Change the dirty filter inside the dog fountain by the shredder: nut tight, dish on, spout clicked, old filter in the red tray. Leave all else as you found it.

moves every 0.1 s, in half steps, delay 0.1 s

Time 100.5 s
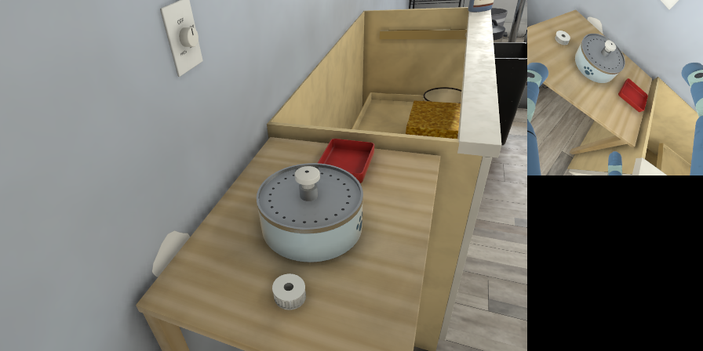C535 R598560372415544528525488596142t500418647i571541647m429541647e671501276

hold
B504501500
B513502500
B526503500
B539505500
B549507500
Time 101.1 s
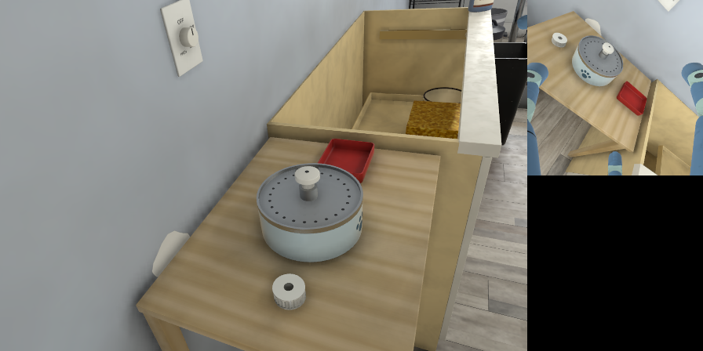C535 R592559375415544528525488596142t500418647i571541647m429541647e666501278

B557508500
B561509500
B562509500
B560509500
B555508500
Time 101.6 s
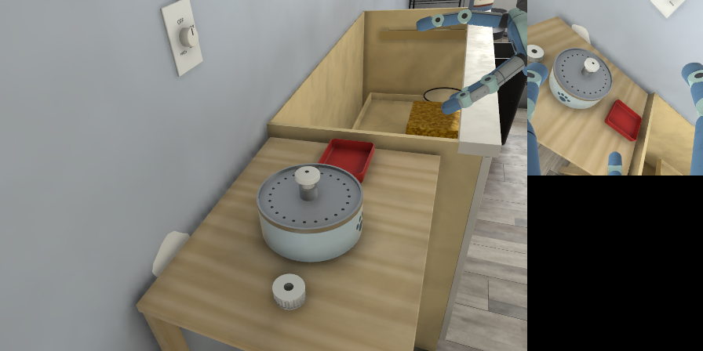C535 R562560389415544528525488596142t500418647i571541647m429541647e638501291

B549507500
B539505500
B527504500
B514502500
hold
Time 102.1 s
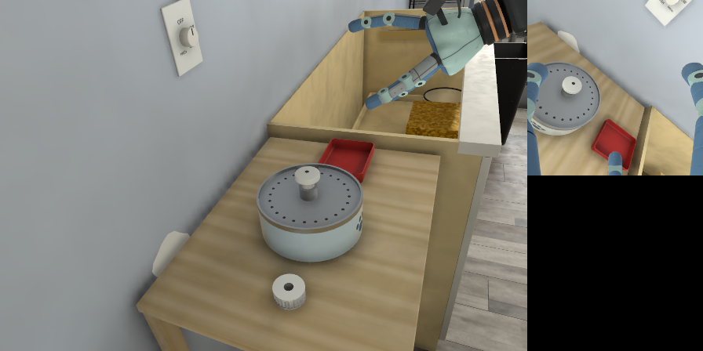C535 R541560398415544528525488596142t500418647i571541647m429541647e615501301

hold
hold
hold
hold
hold
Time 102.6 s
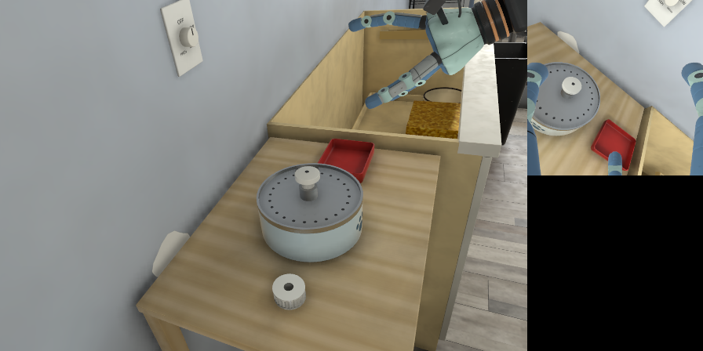C535 R542560398415544528525488596142t500418647i571541647m429541647e615501301

hold
R485504498495504491500t500512500i490494500m510494500
R468508493491508482500
R458514492487512475500t500511499i491495499m509495499
R455520492484514470500t500507499i491495499m509495499
R452526494482516466500t500506500i490495500m510495500
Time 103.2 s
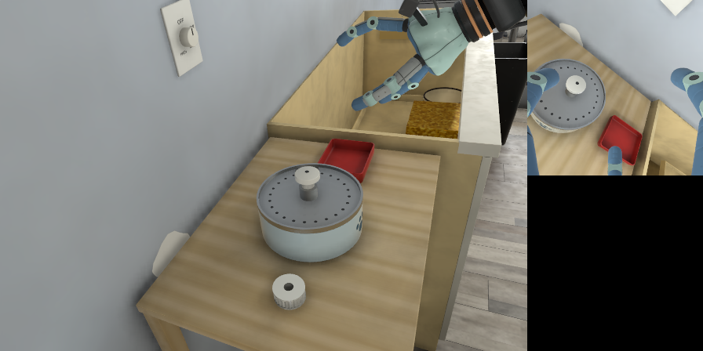C535 R536562397422555529529490595124t500430647i561535647m439535647e620500304

R448530494480516463500t500505500i490494500m510494500
R448534494476518461500t500506500i489494500m511494500
R450538497474520457500t500507500i490494500m510494500
R455542499473520455500t500508500i490494500m510494500
R457542498472520454500t500508500i496497500m504497500
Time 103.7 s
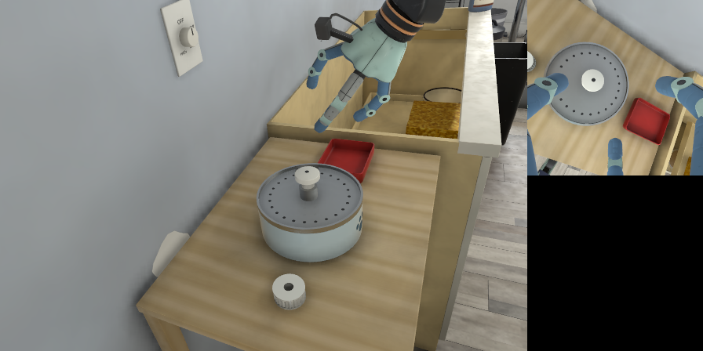C535 R522571395451584525541497591095t500440646i546527647m454527647e617498324

R461542498471518455500t500508500i496497500m504497500
R465542500472516456500t500509500i496498500m504498500
R472538500475514462500t500509500
R480532498479512468500t500511499i483491497m517491497
R489520497487508482500t500504500i499500500m501500500
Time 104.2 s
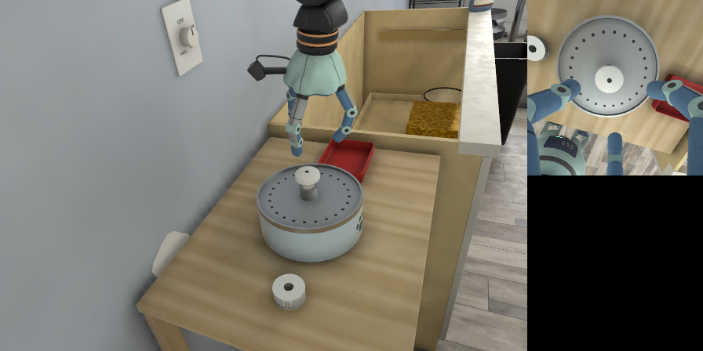C535 R513583394492600505555500584075t500453647i539522647m461522647e590505344

hold
R502498499500500500500i507504501m493504501
Rt500499500
R498504501t500505500i496497500m504497500
R497522499501500502500t500505500i496497500m504497500
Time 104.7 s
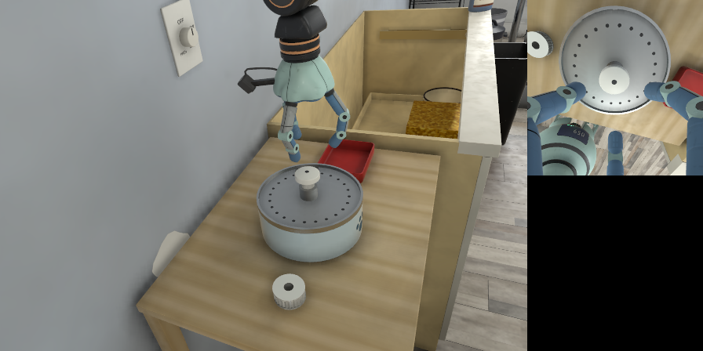C535 R512585394500600500558500582069t500457646i537522646m463522646e584508348

R495544499502500503500t500505500i496497500m504497500
R495560499t500505500i496498500m504498500
R496564498t500505500i496498500m504498500
R499548498t500505500i496498500m504498500
R500528500t500505500i496498500m504498500
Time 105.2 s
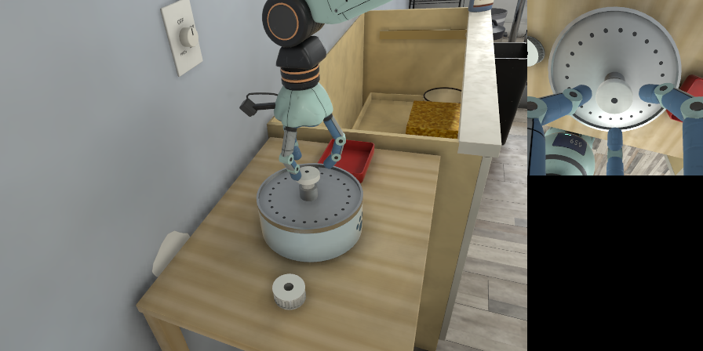C535 R511597393499600501558500582055t500465647i531518647m469518647e582509349

R500512500t500505500i496498500m504498500
Rt500505500i496498500m504498500
R500500500t500505500i496498500m504498500
Rt500499500i496497500m504497500
Rt500499500i500499500m504497500
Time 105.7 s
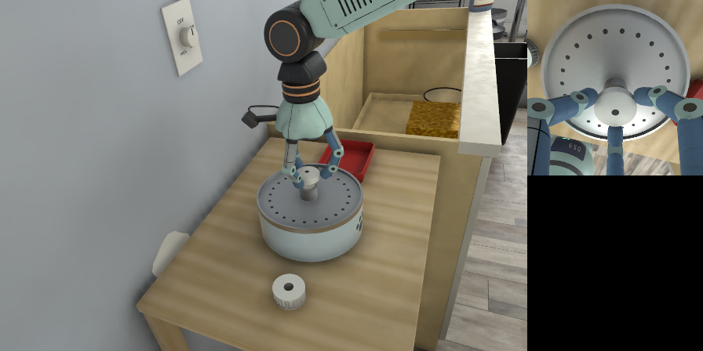C535 R511601393499600501558500582043t500471647i526515647m474515647e581509349

Rt500502500i499499500m501499500
Rt500522492i477487489m522488489
Rt500538479i458476469m540477469
R500496500t500542472i454473458m545474458
R501490502t500536478i459476467m540476467
R501484502i459475466
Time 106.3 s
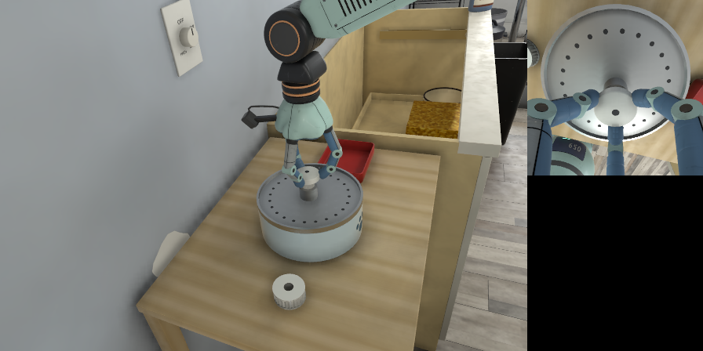C535 R511601393499600501558500582037t500474646i523514646m478513646e581509349

R501482502501500502500t500539474i456473460m543474461
R500492500t500542470i453471453m546472454
R500498500t500538475i456473461m543474462
Rt500533481i461475469m538476470
hold
hold
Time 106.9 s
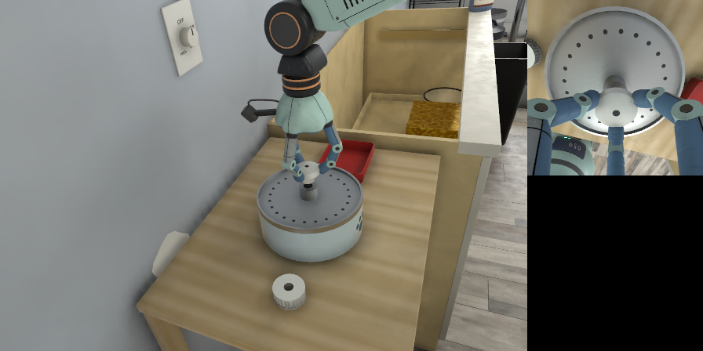C535 R511598393498600501558500582037t500474646i523515646m478514646e582509349

hold
R500496500
R503486501
R519468505500502500500
R541456510500506500500
R567466518498508501500
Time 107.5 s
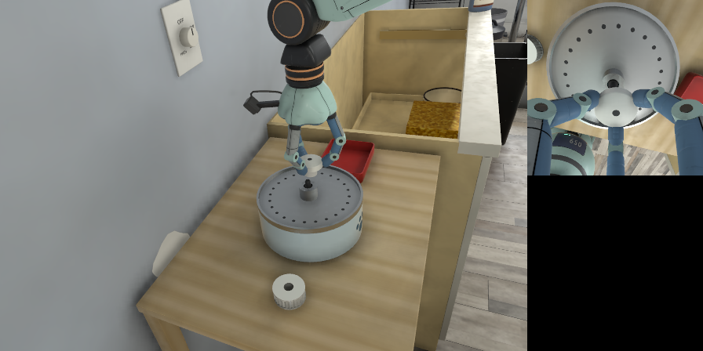C535 R514594394498600501559500581037t500474646i523515646m478514646e584508348

R584488524498510501500
R592514525499512498500
R588534522501512497500t500535479i459474466m540475467
R582550521502512499500t500538475i456472459m543473460
R575560520500512500500t500541471i453471453m546472454
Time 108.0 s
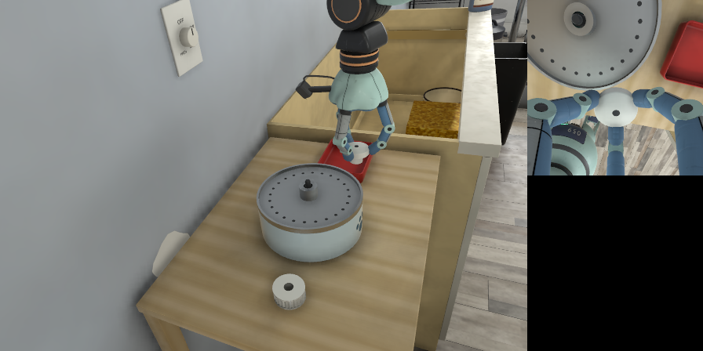C535 R536596400498600501567501574037t500474646i523515646m478514646e595503343

R570566519499512498500t500543469i452470449m547471450
R564574518499514498500
R556576516500514500500
R548574511502512499500
R536568509502510499500
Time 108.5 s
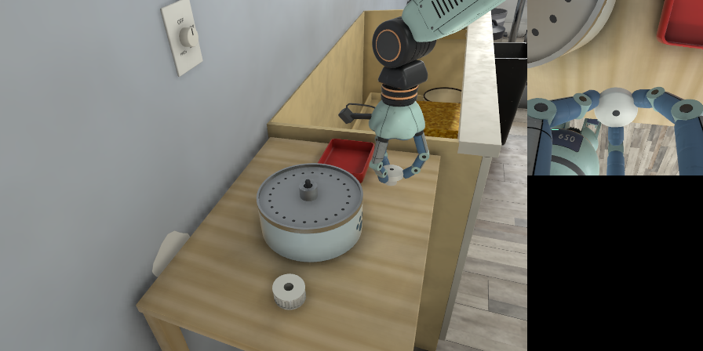C535 R554615405498600500575502566036t500475646i523514646m478514645e596503345

R522554506500510500500
R511538503500510500500t500541471i454470453m546472454
R503524501502508499500t500537477i457472462m542473463
Rt500532482i462475470m537476471
Ri461475469
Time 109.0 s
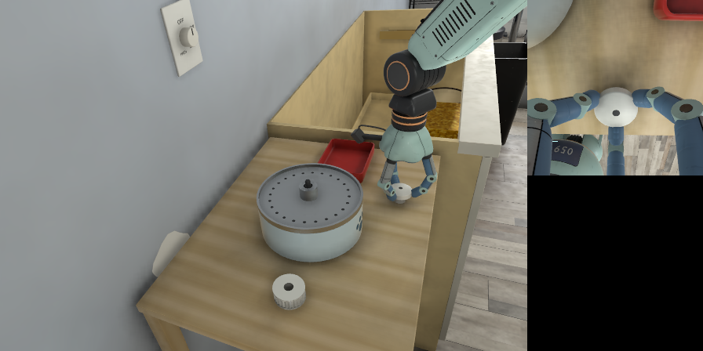C535 R558627406498600501581501559037t500474646i523514646m478514646e593505351

R500500500
hold
Rt500526487i469479479m530481480
Rt500509497i488492495m512493495
Rt500499500i501500500m499500500
Rt500497500i502502500m498502500
Rt500496500i504503500m496502500
Rt500490500i508505500m491505500
Ri508504500m491505500
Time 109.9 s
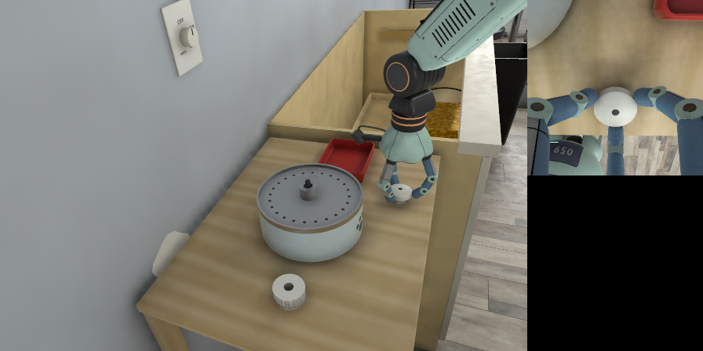C535 R558627406498600501581501559044t500470646i526516646m475515646e593505351

Rt500495500i505502500m494503500
Rt500499500
hold
R500496500
R500480500
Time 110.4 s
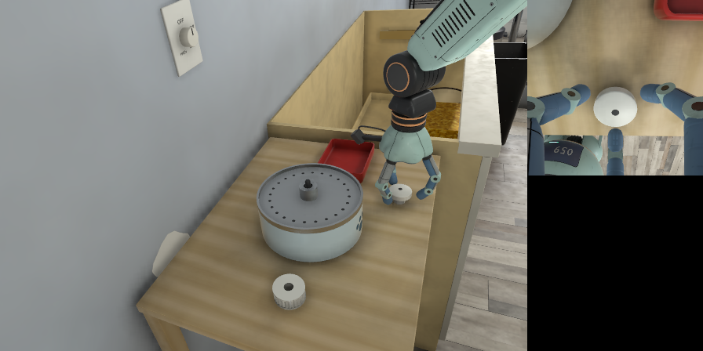C535 R558627406498600501581501559060t500462646i533519647m467519646e593505351

R496460498501500502500
R480436493512504512500
R460418487525510522500
R446416479531512533500
R435422476531514537500
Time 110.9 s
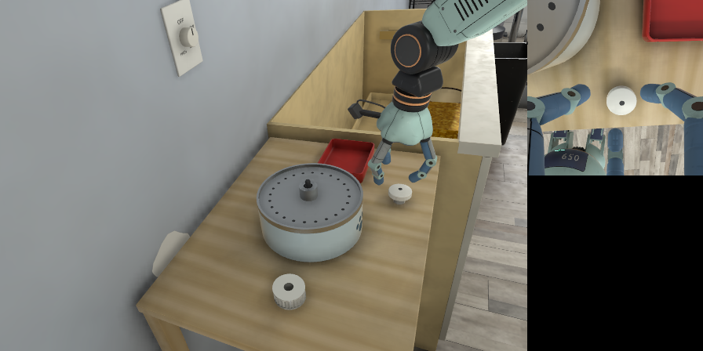C535 R552611405487598514583503556060t500462646i533519647m467519646e600501340

R424428478521514534500
R417434478507514528500
R408446478493514511500
R401462475479514496500
R397490475470514481500
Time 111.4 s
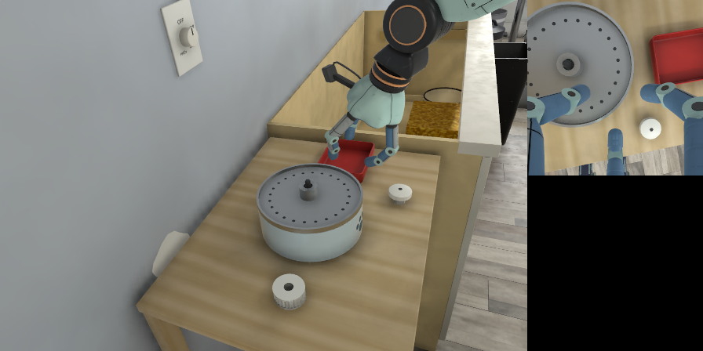C535 R529593398470592525588517544060t500462646i533519647m467519646e610498330

R402514480465514469500
R429532486470512465500
R461538493476510468500
R486524497485506483500
R497508499495502496500
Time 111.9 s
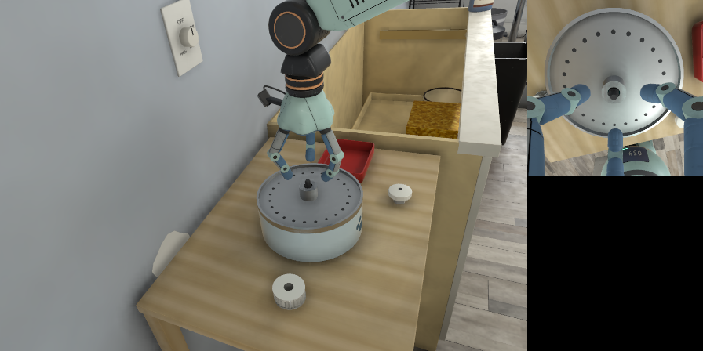C535 R511599393498600501595501531060t500462646i533519647m467519646e584508348

hold
hold
R498514501t500504500i496497500m504498500
R498530501
R498540501t500504500i496498500m504498500
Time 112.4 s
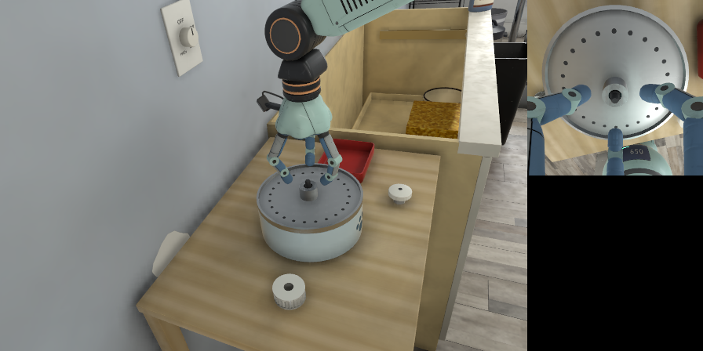C535 R511601393498600501595501530056t500464646i532518647m468519646e582509349

R500542500t500504500i496498500m503498500
R500530500t500504500i496498500m503498500
R500518500t500504500i496498500m503498500
R500508500t500504500i496498500m503498500
Rt500504500i496498500m503498500
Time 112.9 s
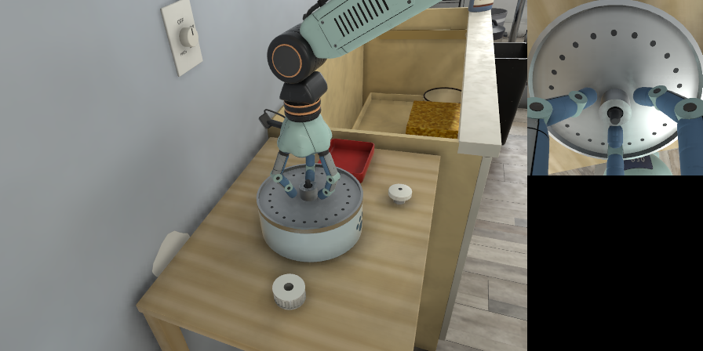C535 R510609394498600501595501530044t500470646i526515646m473516646e579511351

Rt500504500i496498500m503498500
Rt500504500i496498500m499500500
Rt500504500i496498500
Rt500504500i496497500
Rt500504500i496497500
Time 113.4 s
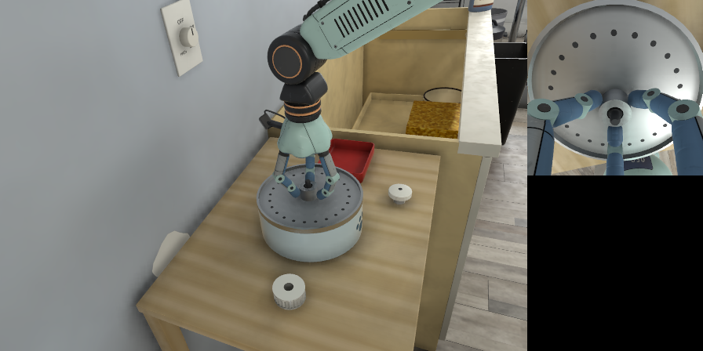C535 R510609394498600501595502530035t500476646i520512647m474515646e579511351

Rt500499500i498499500
Rt500505498i493496497m507496498
R502498499t500509496i488493494m513493496
R502484499
R502466499t500510496i487492493m510494496
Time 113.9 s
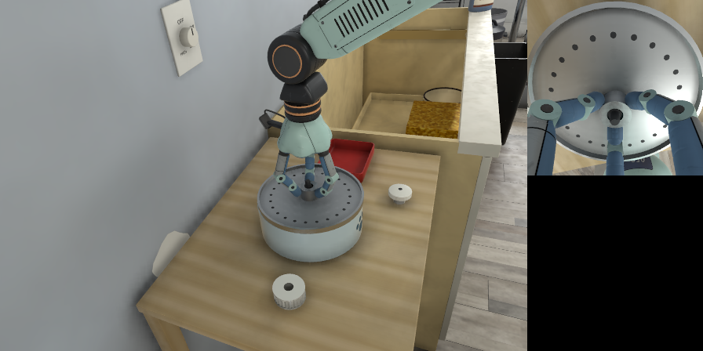C535 R511609394498600501595501530028t500479646i518510646m479512645e579511351

R500446500t500512495i484492492m512493495
R496434498t500514494i481491490m514491493
R476428484t500516493i480490488m517490491
R452432470500502500500t500513494i483491490m515491492
R430452458500504500500t500514493i481489489m518489491
